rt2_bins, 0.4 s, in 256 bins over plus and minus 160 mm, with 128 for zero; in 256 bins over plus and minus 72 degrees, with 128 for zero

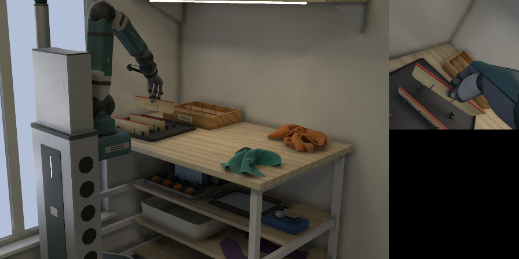R 480 166 133, -4 10 -99, 98 19 -2, 0, tips 15 38 124, 21 52 126, 4 54 125. Base. Camera -1056 -1579 587, 70 67 -25, 70 -72 1

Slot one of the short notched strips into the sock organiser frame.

0 128 128 130 128 128 128 255 129 127 128 128 130 128 128 128 128 128 128 128
